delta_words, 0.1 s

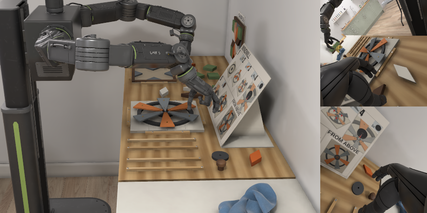R 145 613 1367, -1 100 0, 99 1 -16, 70, tips 13 -2 105, 20 80 105, 6 81 105, -8 34 56, -18 33 50. L 96 663 1928, 0 100 -2, 28 1 96, 49, tips 13 -9 104, 20 -70 105, 6 -70 105, -9 -34 55, -18 -33 50. Base. Camera 787, 0 41 91, 100 -1 0

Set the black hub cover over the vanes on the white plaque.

R right 39 down 53 near 13 cw 4 tipright 1 open 1t500499500i500500500m500500500l500499500 L right 0 tipaway 0 open 1t500500500i500500500m500500500l500500500 B500500500
